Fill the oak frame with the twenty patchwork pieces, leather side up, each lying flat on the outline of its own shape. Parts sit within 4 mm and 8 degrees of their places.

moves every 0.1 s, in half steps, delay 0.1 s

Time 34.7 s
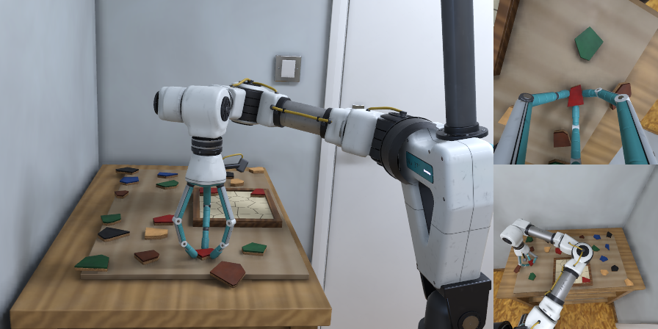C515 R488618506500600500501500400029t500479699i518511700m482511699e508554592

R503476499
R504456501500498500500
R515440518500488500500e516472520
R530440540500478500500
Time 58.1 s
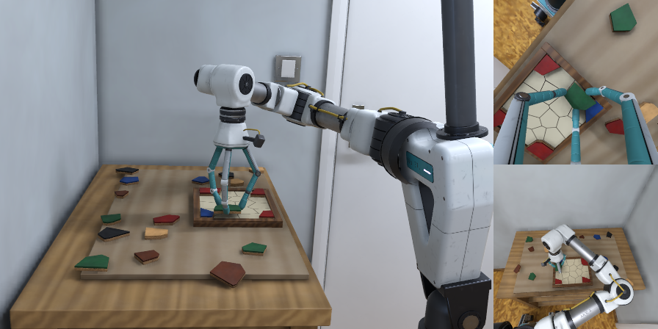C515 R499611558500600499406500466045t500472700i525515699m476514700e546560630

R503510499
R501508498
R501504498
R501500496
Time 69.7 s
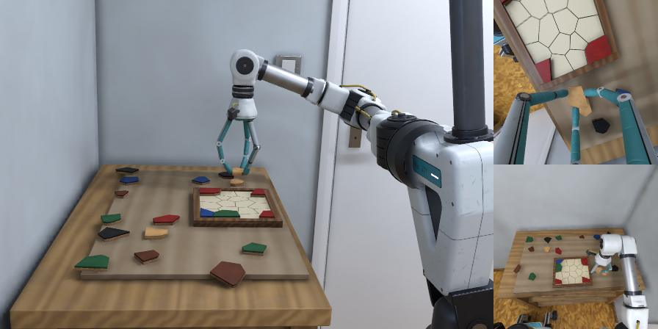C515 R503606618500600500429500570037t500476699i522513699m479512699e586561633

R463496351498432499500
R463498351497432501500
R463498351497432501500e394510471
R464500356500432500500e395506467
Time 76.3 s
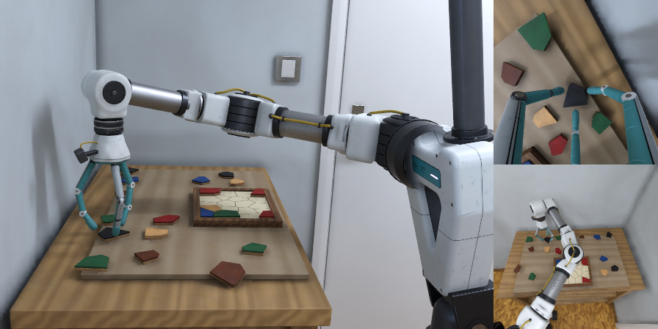C515 R436615527500600499447500585055t500466700i529517699m471517699e506560581

R503504497502500501500
R503500497
hold
hold
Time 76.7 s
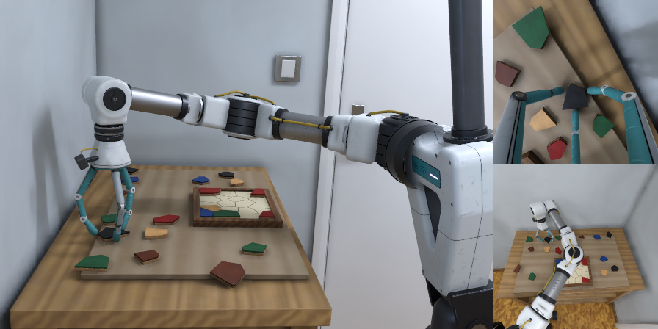C515 R436618527500600500447500585055t500466700i529517699m471517699e506561581

Rt500505500i496498500m504498500
hold
Rt500505500i496498500m504498500
Rt500505500i496498500m504498500
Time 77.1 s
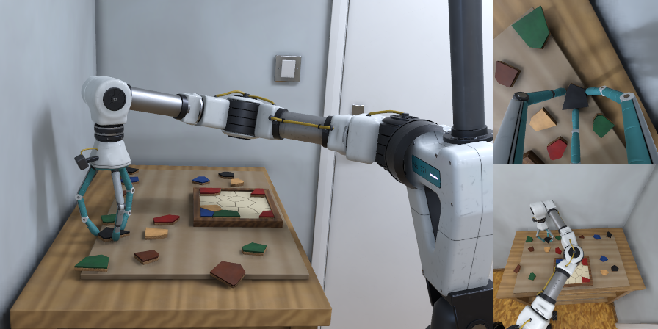C515 R436618527500600500447500585046t500471700i525515699m475515699e506561581

Rt500505500i496498500m504498500
Rt500501500i499499500m501499500
Rt500504499i495496499m505497499
hold
R503486499
R503466499
R512446508
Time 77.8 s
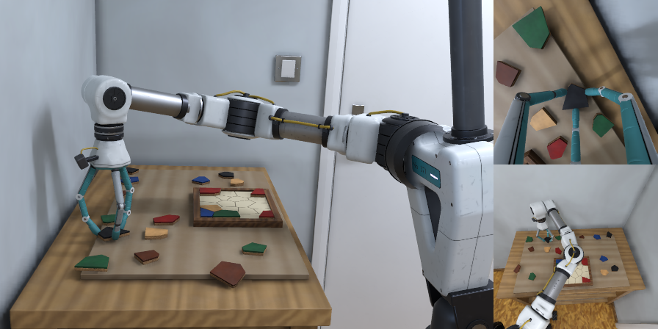C515 R436617527500600500447500585043t500473700i524515700m476514700e506561581

R529438525500496500500
R552446552500492500500
R576460580500486500500
R592478596500484500500
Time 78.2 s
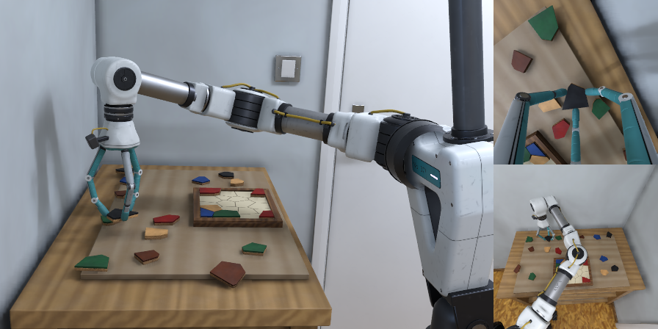C515 R442607533499600500444500583043t500473700i524515700m476514700e509557585

R602490603501482498500
R602496603499482497500
R601498603501482498500
R601496603501482498500
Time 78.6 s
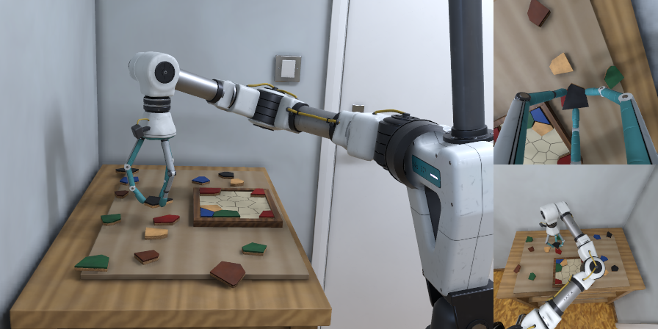C515 R459606552499600500435500576043t500473700i524515700m476514700e523559604

R602496602501482498500
R601498603501482498500
R600498603501482498500
R600496603501482498500
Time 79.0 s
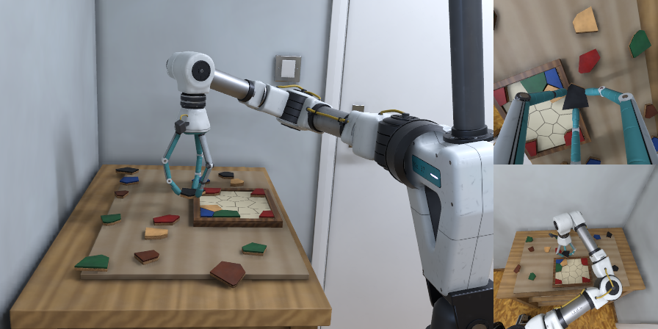C515 R477606571499600500427499568043t500473700i524515700m476514700e542561620

R600496603501482498500
R600496603501482498500
R601496603501482498500
R593502592501484498500
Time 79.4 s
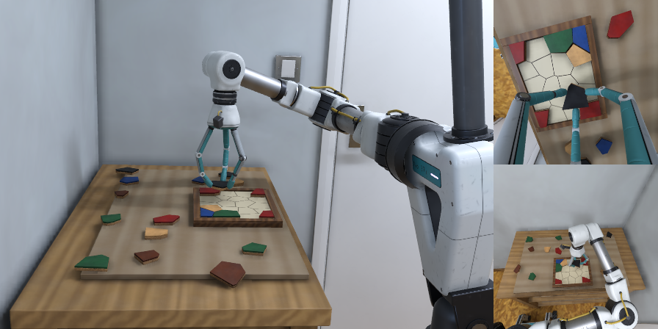C515 R495605590499600500420499560043t500473700i524515700m476514700e566562630

R575512575501486498500e604506517
R549522549e571510508
R526528524
R511524506
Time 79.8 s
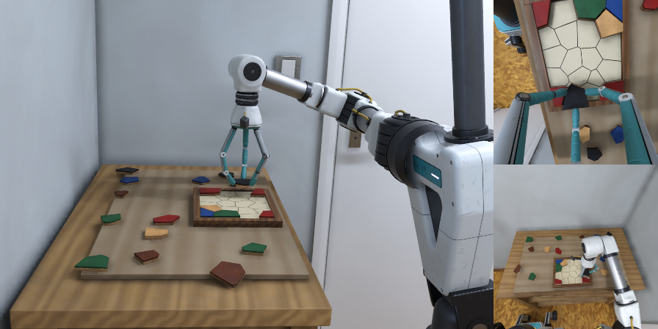C515 R507608603500600500415500553043t500473700i524515700m476514700e585563633

hold
R501502496500500500500
R501498498
hold
hold
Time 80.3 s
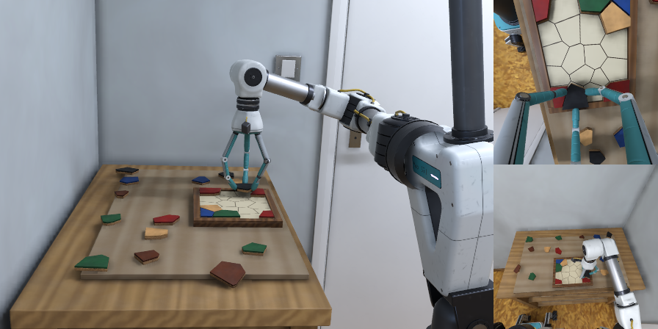C515 R508611603500600500415500553043t500473700i524515700m476514700e587563634

R503500499
R503504497
R503506497
R501504498
R501502498
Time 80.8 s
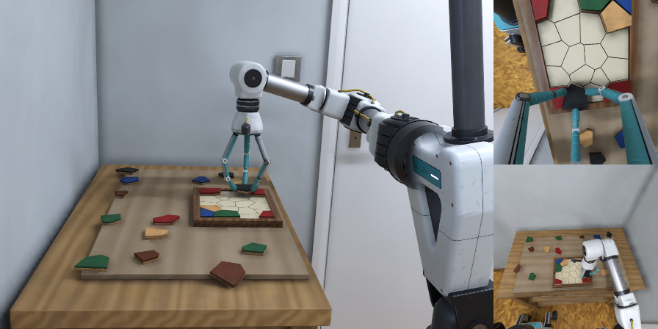C515 R508612603500600500415500553043t500473700i524515700m476514700e588563634

hold
hold
Rt500503499i496497499m503498499
Rt500501500i499499500m501499500
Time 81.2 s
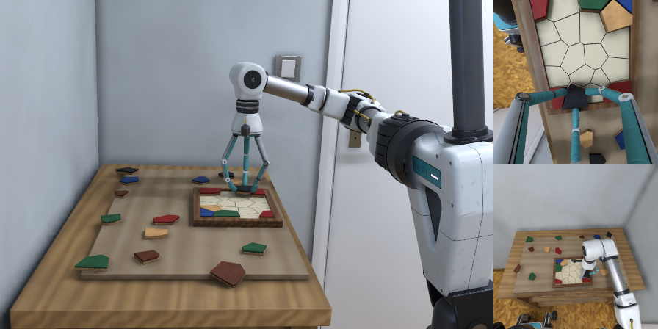C515 R508613603500600500415500553043t500473700i524515700m476514700e588563634

Rt500499500i501500500m499500500
Rt500498500i501501500m499501500
Rt500498500i502501500m498501500
Rt500497500i502501500m498501500
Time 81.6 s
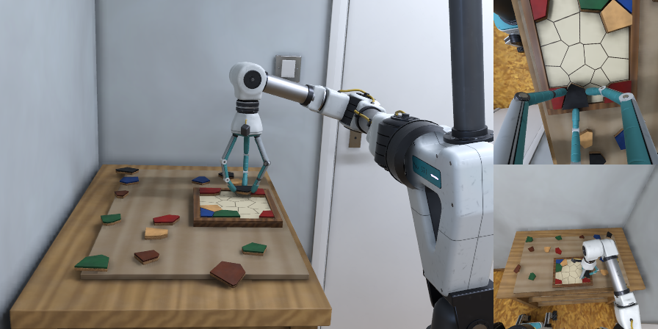C515 R508613603500600500415500553046t500472699i526516700m475515700e588563634

Rt500494500i504502500m496502500
Rt500494500i502501500
Rt500495500
hold
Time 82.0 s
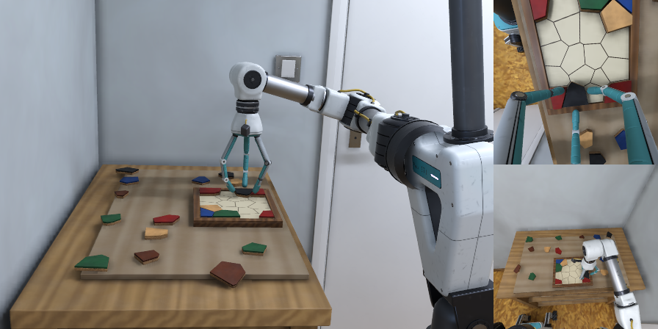C515 R508613603500600500415500553056t500465699i529517700m471517700e588563634

Rt500499500
hold
Rt500501500
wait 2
R503490499t500501501
R505482493
R512474472503500499500t500501500
R522474444505500493500
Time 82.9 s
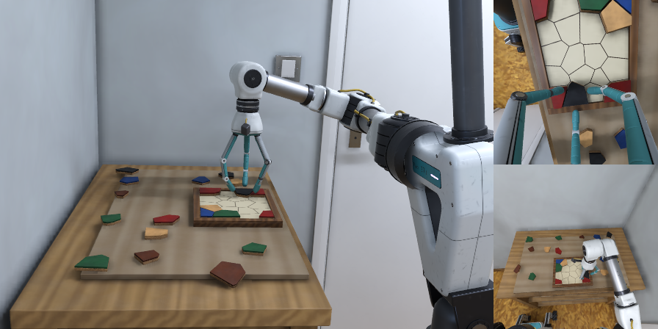C515 R508612603500600500415500553055t500465700i529517700m471517700e588563634

R534482404507500487500
R546490376509500482500
R552496359512500479500
R554498358512500479500
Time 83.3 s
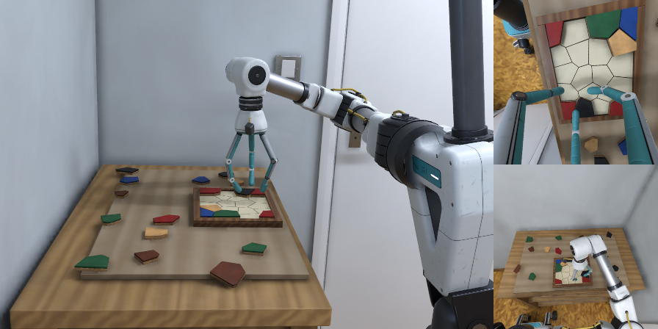C515 R513609589506600504415503553055t500466700i529517700m471517700e579563633

R547502379509500482500e402496476
R537506407505500485500
R523512447
R511520474
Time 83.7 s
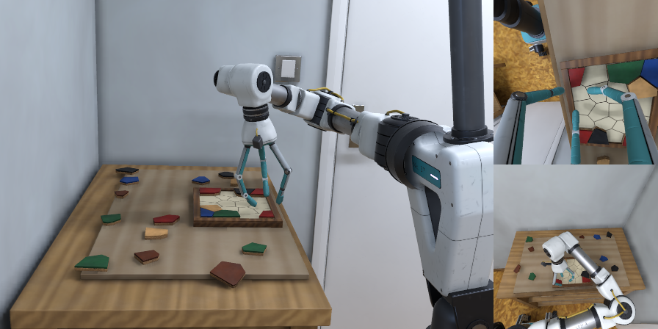C515 R522609567517598510416509554055t500466700i529517700m471517700e560562628

R505520493
R503514499
R505506498
R508502496
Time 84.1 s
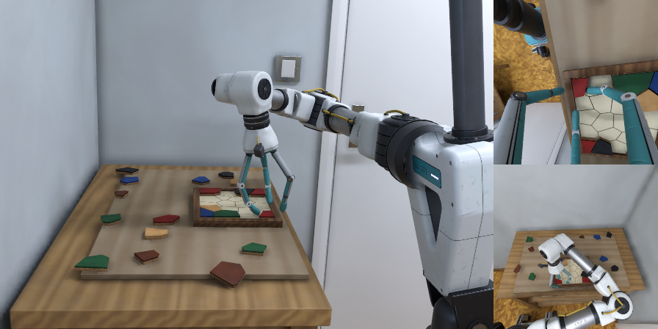C515 R523613564519598510416511554055t500466700i529517700m471517700e558563628

R508498496
R508498496
hold
hold
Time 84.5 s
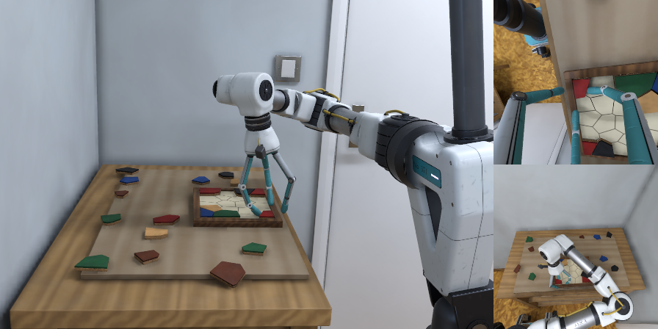C515 R524613564519598510416511554055t500466700i529517700m471517700e559563628

R501494498
R498492499
R498482499
R498476499
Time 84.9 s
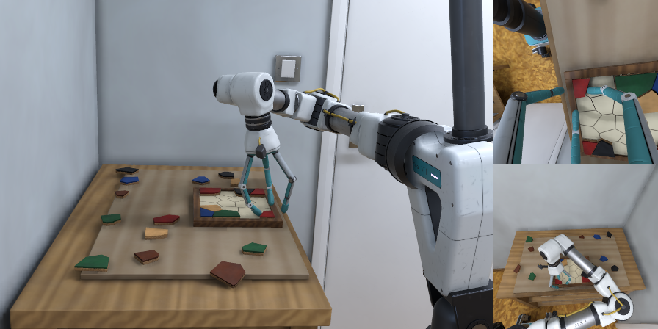C515 R524613564519598510416511554055t500466700i529517700m471517700e559563628

R501480498
hold
hold
hold
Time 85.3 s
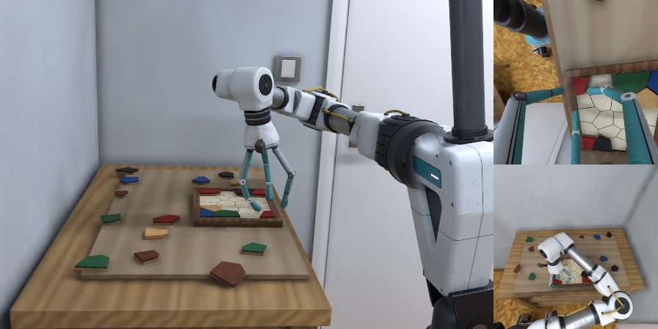C515 R524610564519598510416511554055t500466700i529517700m471517700e558562627

R503478499t500499500i501500500m499500500e506484502
R498462499e504470501
R480464503501506503500e502468501
R454484511501512504500
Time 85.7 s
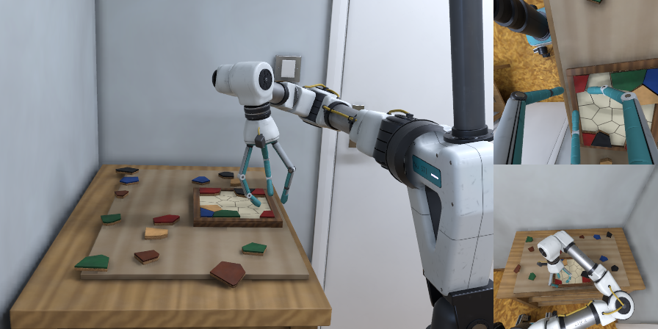C515 R523606565519598510416511554056t500465700i530517700m470517700e558560627

R416498521502522507500
R387500532501528509500
R368498537502532511500
R362496538502534513500
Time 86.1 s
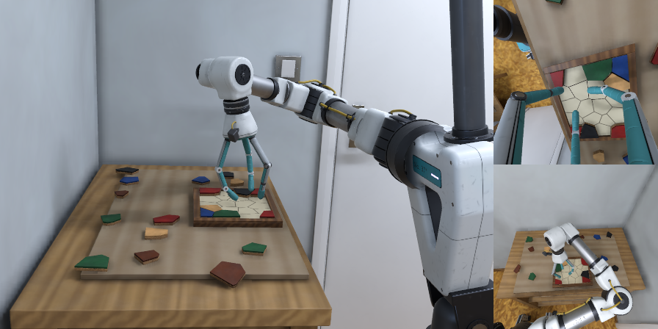C515 R507605569517598508424508565056t500465700i530517700m470517700e555557626

R362496538501534515500e457490478
R362498538501534515500e450484472
R361498540500534513500
R361496540500534513500
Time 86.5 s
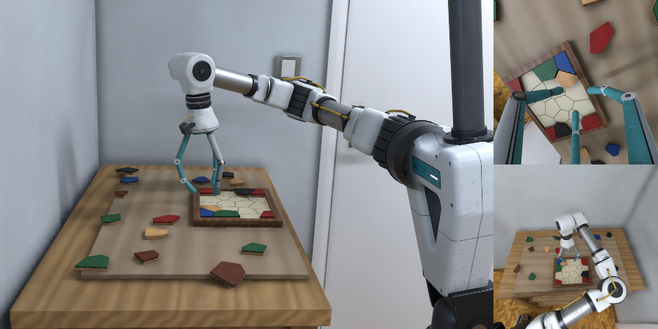C515 R481605576511599505439503580056t500465700i530517700m470517700e546555622

R359496540500536513500
R360496538499536515500
R360498538499536515500
R364498537500534513500
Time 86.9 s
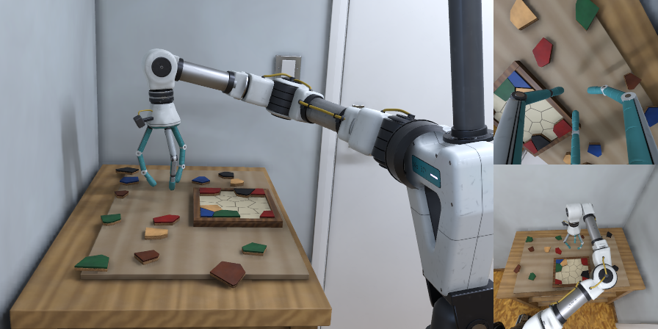C515 R455605583506600502459501591056t500465700i530517700m470517700e534553614

R383496531499528510500
R409496523499522508500
R447496513499514508500
hold
